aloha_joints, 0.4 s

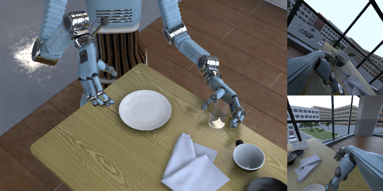R joints 55 23 -13 118 28 -97 72, 600 -6 971, 0 62 -78, 99 -13 -11, 102, tips 16 29 126, 24 148 127, 6 149 127, -11 150 122, -28 152 106. L joints 8 12 25 103 37 -26 57, 603 374 807, 75 -63 -21, -64 -77 0, 103, tips 16 -30 126, 25 -149 128, 6 -149 127, -11 -150 122, -28 -152 106. Torso joints 284. Camera 1536 62 1961, -67 3 -74, 5 100 -1
[0.145, 0.209, 0.441, 1.804, 0.650, -0.452, 0.988, 0.95, 0.016, -0.030, 0.126, 0.025, -0.149, 0.128, 0.006, -0.149, 0.127, -0.011, -0.150, 0.122, -0.028, -0.152, 0.106, 0.954, 0.409, -0.232, 2.065, 0.495, -1.685, 1.257, 0.95, 0.016, 0.029, 0.126, 0.024, 0.148, 0.127, 0.006, 0.149, 0.127, -0.011, 0.150, 0.122, -0.028, 0.152, 0.106, 0.284]

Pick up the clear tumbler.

[0.145, 0.209, 0.441, 1.804, 0.650, -0.452, 0.988, 0.69, 0.016, -0.043, 0.128, 0.025, -0.132, 0.128, 0.006, -0.130, 0.127, -0.011, -0.131, 0.122, -0.027, -0.135, 0.106, 0.954, 0.409, -0.233, 2.065, 0.496, -1.685, 1.256, 0.95, 0.016, 0.029, 0.126, 0.024, 0.148, 0.127, 0.006, 0.149, 0.127, -0.011, 0.150, 0.122, -0.028, 0.152, 0.106, 0.284]
